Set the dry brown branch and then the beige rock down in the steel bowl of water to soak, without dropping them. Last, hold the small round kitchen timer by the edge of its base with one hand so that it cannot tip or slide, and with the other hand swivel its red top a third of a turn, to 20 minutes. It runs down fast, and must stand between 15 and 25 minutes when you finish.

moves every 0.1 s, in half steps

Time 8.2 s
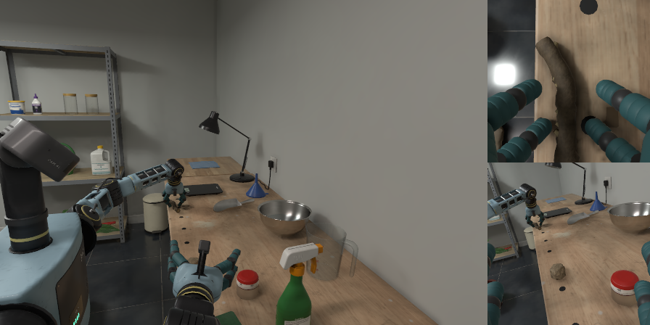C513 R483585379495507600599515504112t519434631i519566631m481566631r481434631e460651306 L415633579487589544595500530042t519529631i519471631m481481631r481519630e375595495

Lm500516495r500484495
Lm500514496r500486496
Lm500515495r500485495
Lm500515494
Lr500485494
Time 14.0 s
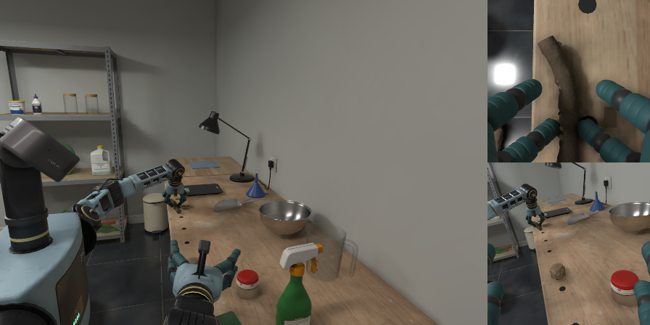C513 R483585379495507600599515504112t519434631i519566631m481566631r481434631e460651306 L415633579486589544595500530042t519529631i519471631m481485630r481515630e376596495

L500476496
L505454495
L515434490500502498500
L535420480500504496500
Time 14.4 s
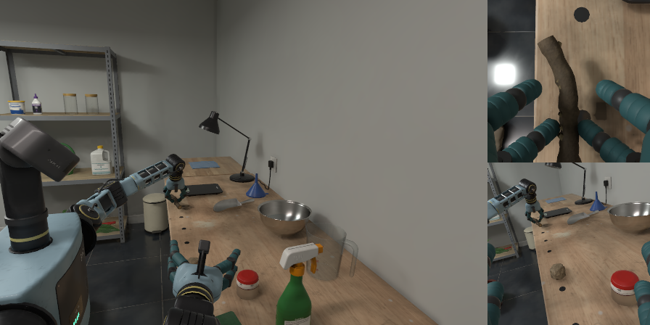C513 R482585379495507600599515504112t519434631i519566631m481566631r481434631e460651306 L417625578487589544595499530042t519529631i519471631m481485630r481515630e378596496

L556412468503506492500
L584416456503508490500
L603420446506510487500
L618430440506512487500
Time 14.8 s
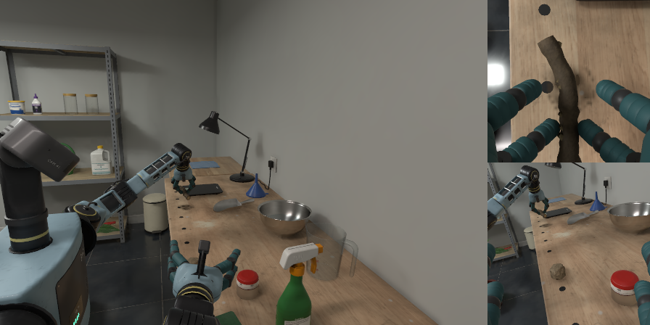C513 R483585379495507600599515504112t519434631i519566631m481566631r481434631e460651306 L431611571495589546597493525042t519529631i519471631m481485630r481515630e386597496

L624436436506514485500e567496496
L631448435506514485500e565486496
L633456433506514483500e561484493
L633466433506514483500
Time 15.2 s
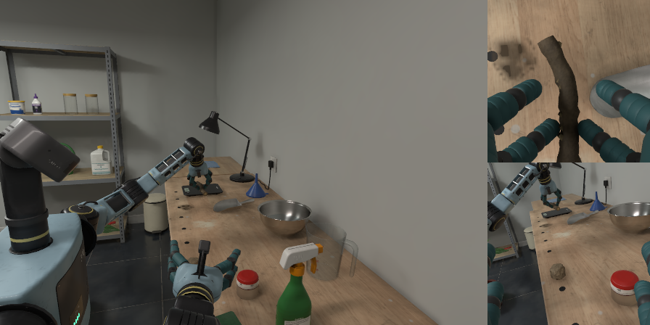C513 R483585379495507600599515504112t519434631i519566631m481566631r481434631e460651306 L454603561506587549597483517042t519529631i519471631m481485630r481515630e397596496

L635472432506514481500
L635476432506514483500e566490484
L637478430506514481500e569488480
L635478430504514482500
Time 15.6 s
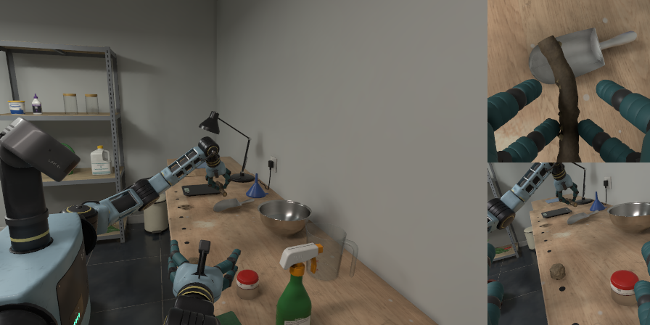C513 R483585379495507600599515504112t519434631i519566631m481566631r481434631e460651306 L474600552517584551596475510042t519529631i519471631m481485630r481515630e408594493

L635480430504516480500
L635480432506516483500
L635484432506514481500
L635492432506514481500
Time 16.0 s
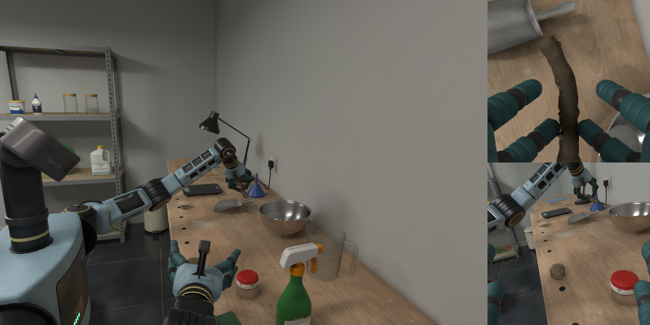C513 R483585379495507600599515504112t519434631i519566631m481566631r481434631e460651306 L498596541530581551594465501042t519529631i519471631m481485630r481515630e421591487

L635502430506514481500
L635512432506514481500
L631522433506514483500
L622530438506514483500
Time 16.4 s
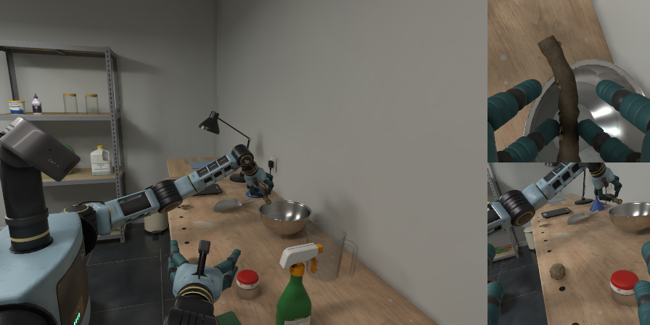C513 R483585379495507600599515504112t519434631i519566631m481566631r481434631e460651306 L525598529543575550589455491042t519529631i519471631m481485630r481515630e434589477

L605530444506512485500e556476434
L580526457506510487500
L552516472
L526508487
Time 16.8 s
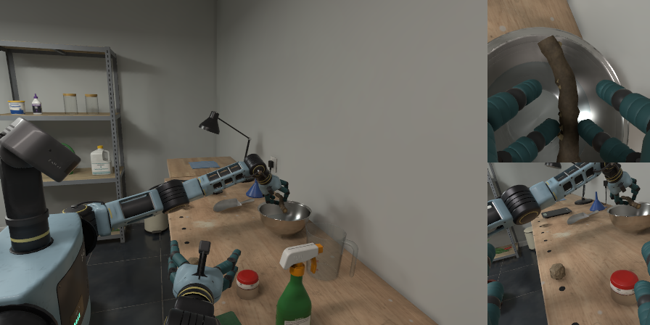C513 R483585379495507600599515504112t519434631i519566631m481566631r481434631e460651306 L538602522550571550585450486042t519529631i519471631m481485630r481515630e442585467

L509504495
hold
hold
hold
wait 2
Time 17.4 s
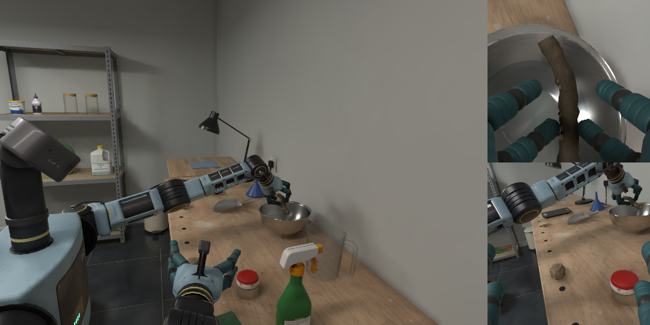C513 R483585379495507600599515504112t519434631i519566631m481566631r481434631e460651306 L540603522551570550585449485042t519529631i519471631m481485630r481515630e444583464

L494500497
L492500499
hold
hold
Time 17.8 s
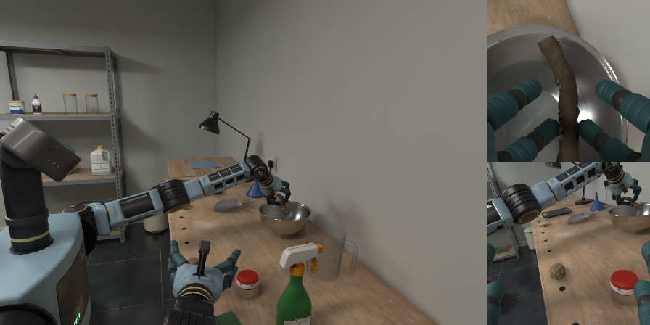C513 R483585379495507600599515504112t519434631i519566631m481566631r481434631e460651306 L539603522550570550585449485042t519529631i519471631m481485630r481515630e443584465

hold
hold
L497510496
L498524498
L502548498500500498500
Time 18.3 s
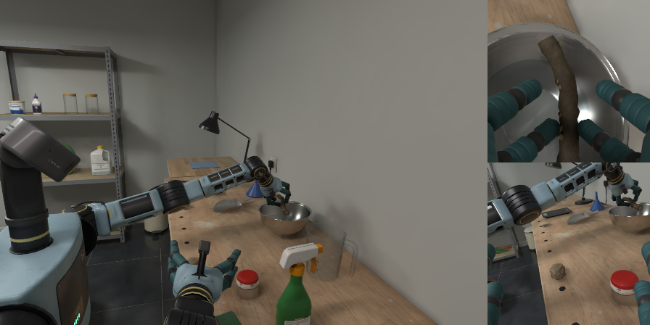C513 R483585379495507600599515504112t519434631i519566631m481566631r481434631e460651306 L539604522551570550585449485042t519529631i519471631m481485630r481515630e443586466

L504566500
L504572500
L502564500
L500544500
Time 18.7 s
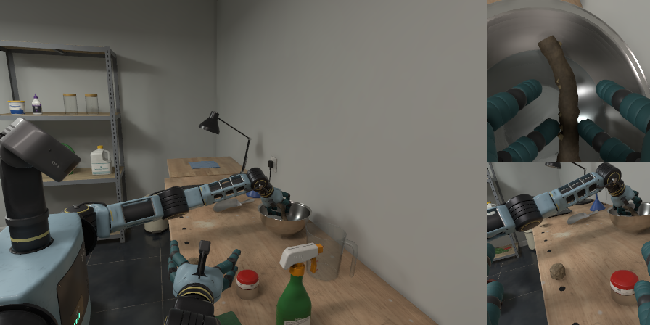C513 R483585379495507600599515504112t519434631i519566631m481566631r481434631e460651306 L541616522551570550585449485042t519529631i519471631m481485630r481515630e442592468

L498528498
L498512498
hold
hold
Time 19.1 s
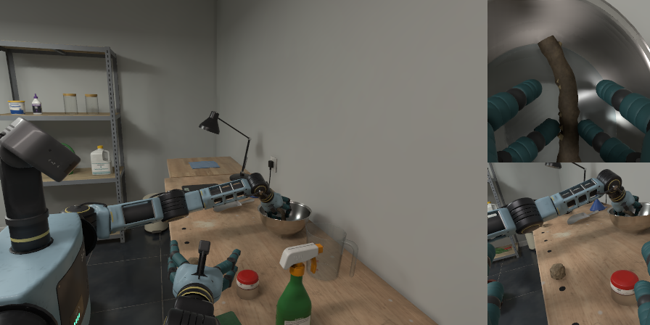C513 R483585379495507600599515504112t519434631i519566631m481566631r481434631e460651306 L541620523551570550585449485042t519529631i519471631m481485630r481515630e442594468

hold
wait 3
L496496498
hold
hold
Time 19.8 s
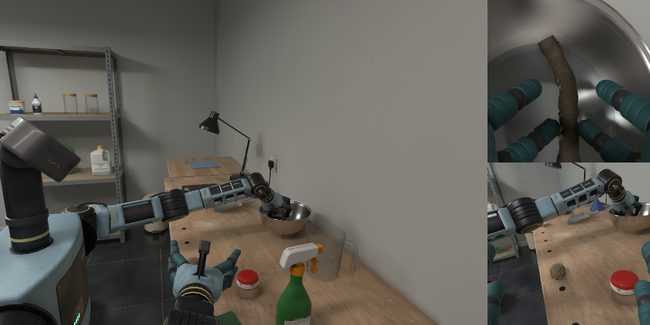C513 R483585379495507600599515504112t519434631i519566631m481566631r481434631e460651306 L541619523551570550585449485042t519529631i519471631m481485630r481515630e442594468

hold
Lm500512495r500488495
Lm500504499r500496499
Lt500501500i500499500m500499500r500501500
Lt500504500i500496500m500497500r500503500
Lt500506500i500494500m500495500r500505500
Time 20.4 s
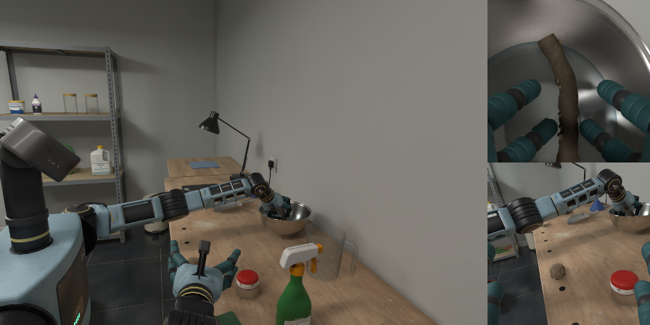C513 R483585379495507600599515504112t519434631i519566631m481566631r481434631e460651306 L541619523551570550585449485045t519531631i519470631m481482630r481517630e442593468

Lt500515500i500484500m500474500r500526500
Lt500510500i500489500r500524501
Lm500481500
Li500498500
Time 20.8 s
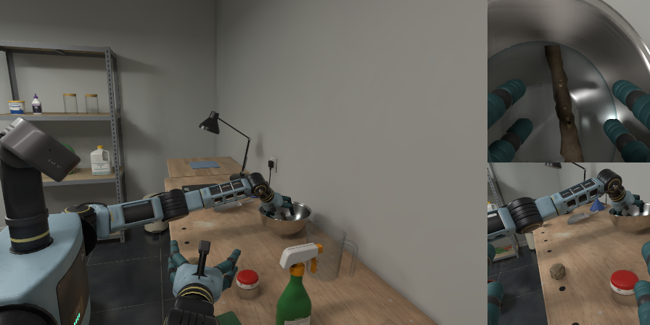C513 R483585379495507600599515504112t519434631i519566631m481566631r481434631e460651306 L541619523551570550585449485068t519542631i519458631m481460631r481540631e442593468

Lm500497500
hold
L496490498
L494480497
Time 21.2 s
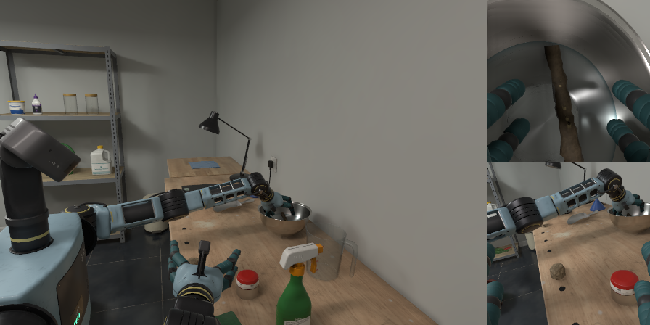C513 R483585379495507600599515504112t519434631i519566631m481566631r481434631e460651306 L541619523551570550585449485068t519542631i519458631m481458631r481542631e442593468

L491456495502502500500
L487432490502506502500
L484412482505520507500
L482406468509538511500
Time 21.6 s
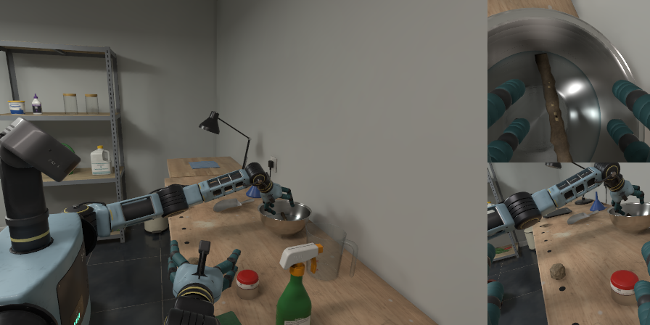C513 R483585379495507600599515504112t519434631i519566631m481566631r481434631e460651306 L540608521553570548585451479068t519542631i519458631m481458631r481542631e441590469

L478414451516562518500
L473428436521582525500
L465446423527598527500
L458460412529608528500
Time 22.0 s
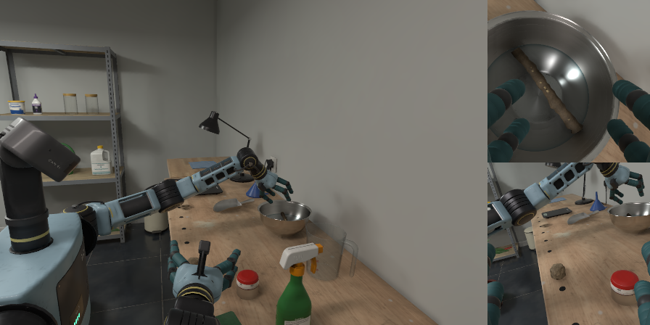C513 R483585379495507600599515504112t519434631i519566631m481566631r481434631e460651306 L536596510561573531570468437068t519542631i519458631m481458631r481542631e436588475

L445476405531612528500
L435488402531614526500
L423500400531614524500
L413508399529616524500
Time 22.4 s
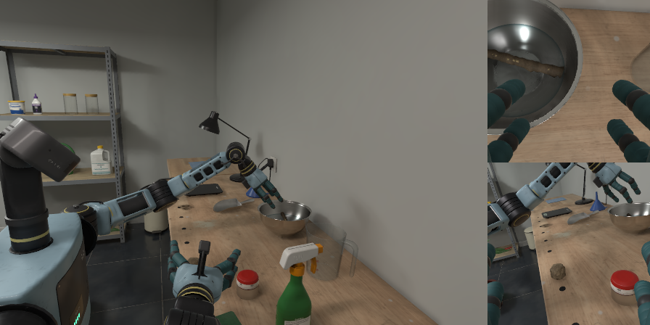C513 R483585379495507600599515504112t519434631i519566631m481566631r481434631e460651306 L525594493561579505519492402068t519542631i519458631m481458631r481542631e428590482

L402516398526616521500
Re500500498 L393522399524616519500e465526524
L385528402520614517500
L378530405516614516500
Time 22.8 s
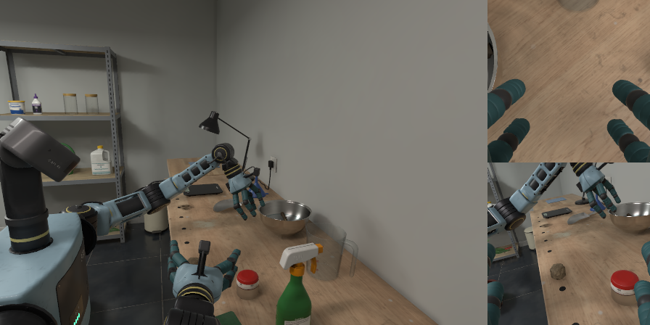C513 R483585379495507600599515504112t519434631i519566631m481566631r481434631e460651306 L508599475547586482455506411068t519542631i519458631m481458631r481542631e420595487

L374532410512612516500
L369532414508610513500e459514519
L365532419503608512500e451512520
L362530425499604512500e451512518
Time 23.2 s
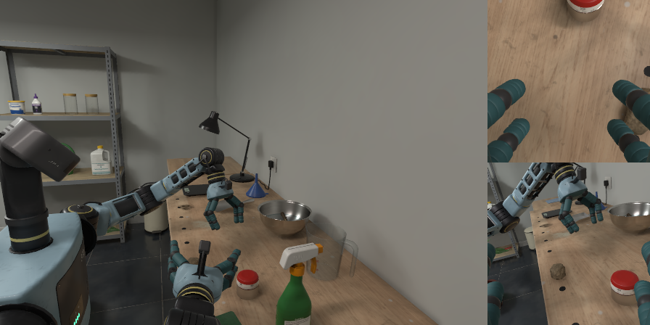C513 R483585379495507600599515504112t519434631i519566631m481566631r481434631e460651306 L486604460524590465411506455068t519542631i519458631m481458631r481542631e412598491

L367528434495596509500e456514515
L380522441493586509500e462514512
L407518457493566507500
L435510470493546507500
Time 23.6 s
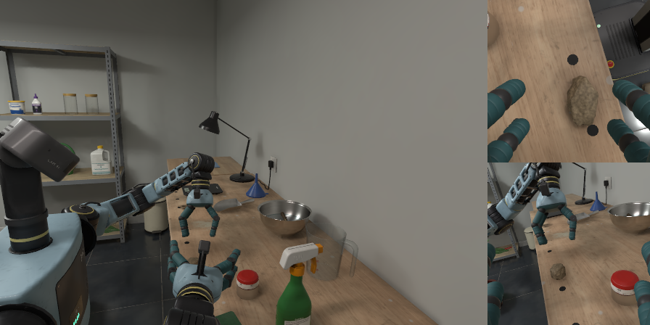C513 R483585379495507600599515504112t519434631i519566631m481566631r481434631e460651306 L466608451502590457400502499068t519542631i519458631m481458631r481542631e404600494

L464506484495526505500
L483502490
hold
hold
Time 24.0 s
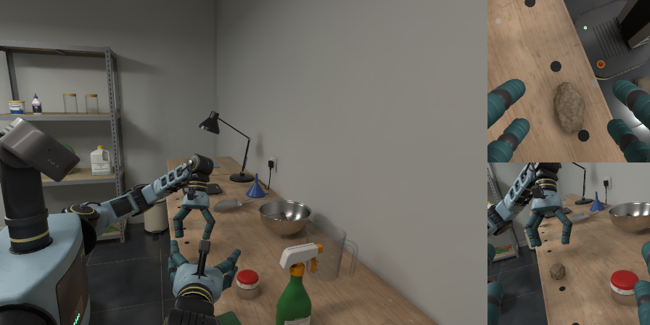C513 R483585379495507600599515504112t519434631i519566631m481566631r481434631e460651306 L463609449497589455400500507068t519542631i519458631m481458631r481542631e404600494

hold
hold
hold
hold
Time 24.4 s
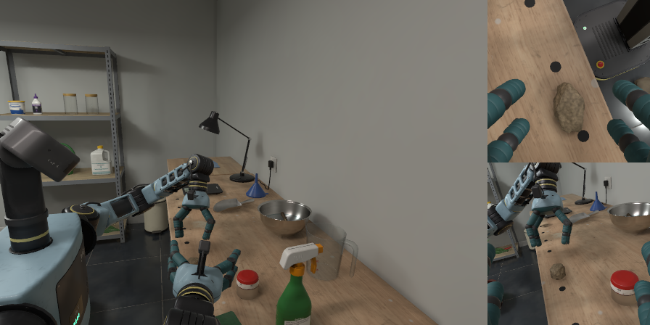C513 R483585379495507600599515504112t519434631i519566631m481566631r481434631e460651306 L463609449497589455400500507068t519542631i519458631m481458631r481542631e404600494

L500500498
hold
hold
hold
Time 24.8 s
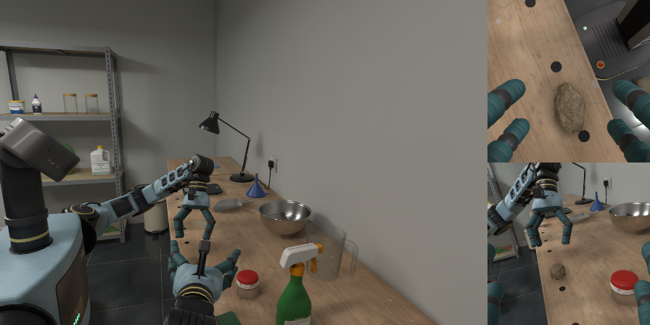C513 R483585379495507600599515504112t519434631i519566631m481566631r481434631e460651306 L463609449497589455400500507068t519542631i519458631m481458631r481542631e404600494

L498516498
L498536496
L497568494
L495592491
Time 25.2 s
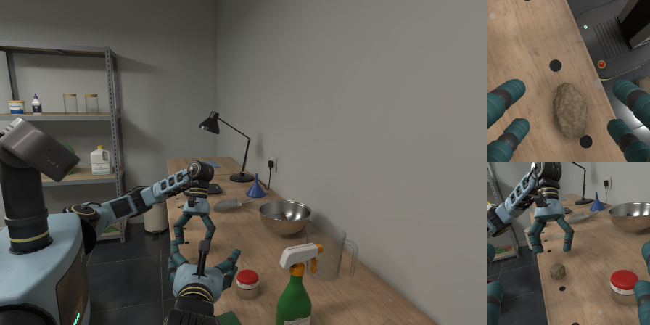C513 R483585379495507600599515504112t519434631i519566631m481566631r481434631e460651306 L463616449496589455400500507068t519542631i519458631m481458631r481542631e402602494

L495600493
L495590493
L497564494
L498540496
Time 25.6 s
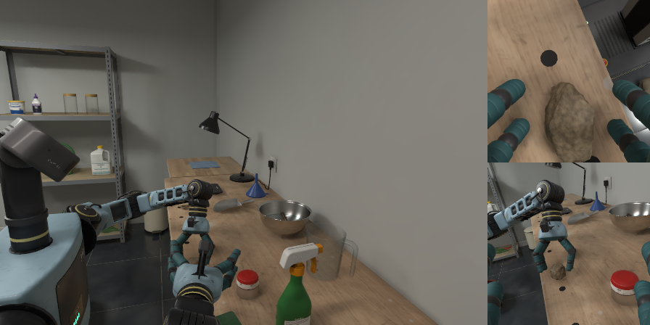C513 R483585379495507600599515504112t519434631i519566631m481566631r481434631e460651306 L463631448496589455400500507068t519542631i519458631m481458631r481542631e396606495

hold
hold
hold
hold
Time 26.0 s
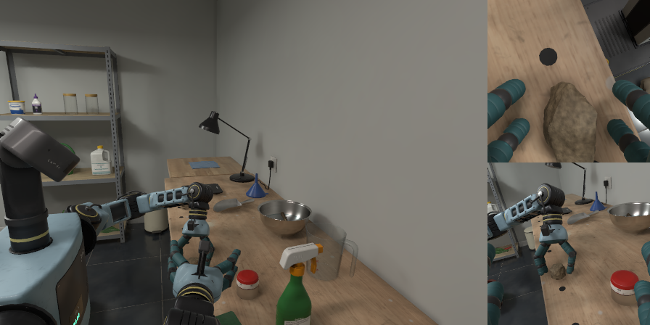C513 R483585379495507600599515504112t519434631i519566631m481566631r481434631e460651306 L463632448496589455400500507068t519542631i519458631m481458631r481542631e396606495

Lm500515500r500485500
Lm500511502r500490502
Lm500518498r500482498
Lm500517497r500483497
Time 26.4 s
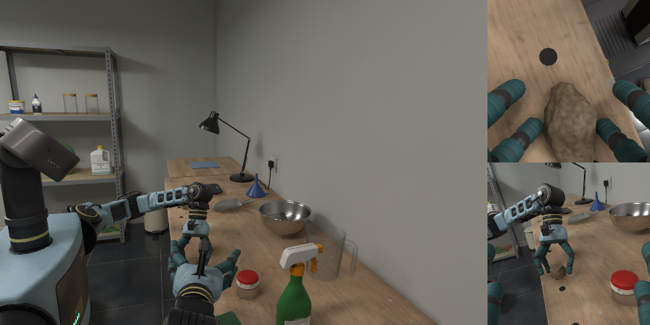C513 R483585379495507600599515504112t519434631i519566631m481566631r481434631e460651306 L463632448496589455400500507068t519542631i519458631m481471631r481530631e396606495

Lm500518496r500482496
Lm500518496r500482496
hold
hold
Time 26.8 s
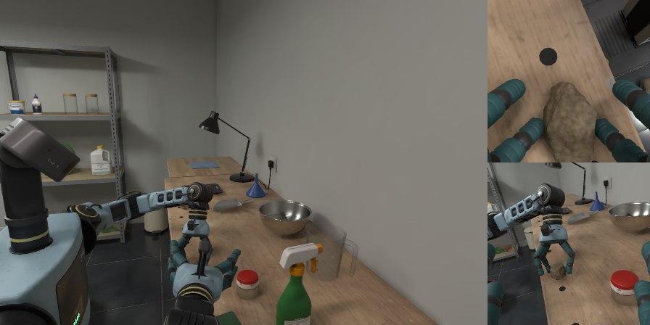C513 R483585379495507600599515504112t519434631i519566631m481566631r481434631e460651306 L463632448496589455400500507068t519542631i519458631m481472631r481529631e396606495

hold
L498488500
L498474500
L503450504498496498500
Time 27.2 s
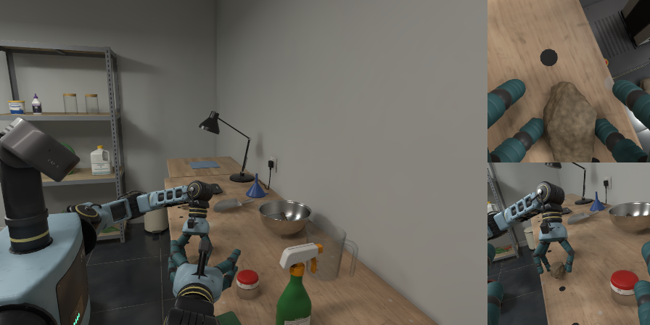C513 R483585379495507600599515504112t519434631i519566631m481566631r481434631e460651306 L463631448496589455400500507068t519542631i519458631m481472631r481529631e396606495

L511428509498490498500
L527410525498476498500
L543402541498460498500
L565404562498442496500
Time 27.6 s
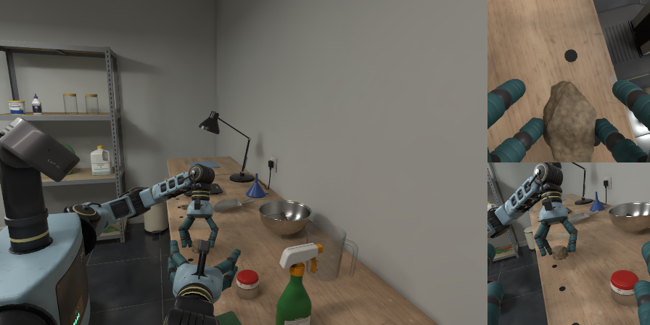C513 R483585379495507600599515504112t519434631i519566631m481566631r481434631e460651306 L469615453505589454400501492068t519542631i519458631m481472631r481529631e400603494

L581410576499430494500
L592424588499418492500
L600436593497412492500
L605450595497406490500
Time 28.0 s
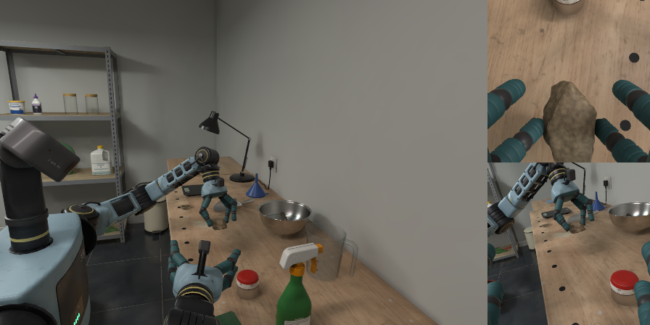C513 R483585379495507600599515504112t519434631i519566631m481566631r481434631e460651306 L485603468528587460415504448068t519542631i519458631m481472631r481529631e406599493

L609462600497404490500
L613468600499402490500
L613472602499402490500
L613476600499402490500
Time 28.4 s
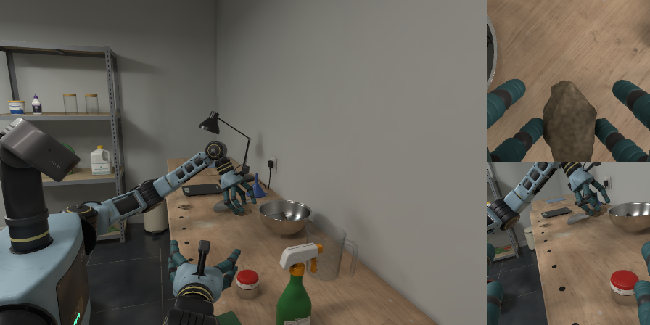C513 R483585379495507600599515504112t519434631i519566631m481566631r481434631e460651306 L504597486549585480456505411068t519542631i519458631m481472631r481529631e414595491

L613482600499402490500
L615496598501402490500
L613510596501404490500
L604524589501410490500
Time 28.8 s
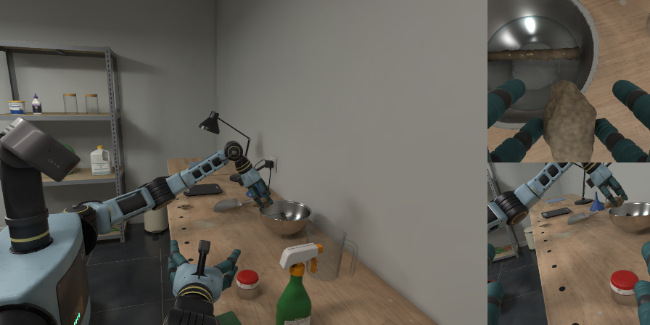C513 R483585379495507600599515504112t519434631i519566631m481566631r481434631e460651306 L524597504555583508509503400068t519542631i519458631m481472631r481529631e426589484

L591530577503420490500
L568526558503440492500
L544518539505458495500
L520508520
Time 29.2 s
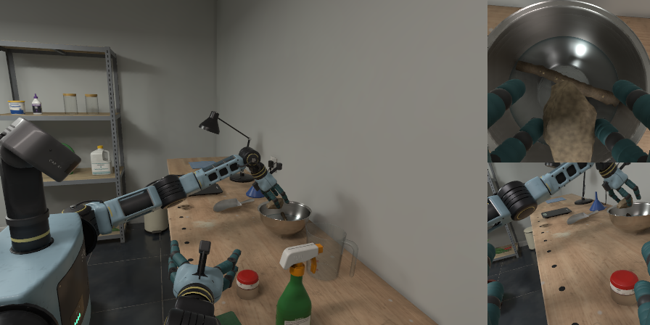C513 R483585379495507600599515504112t519434631i519566631m481566631r481434631e460651306 L535602514552581526542502409068t519542631i519458631m481472631r481529631e439582470

hold
hold
L498500500
hold
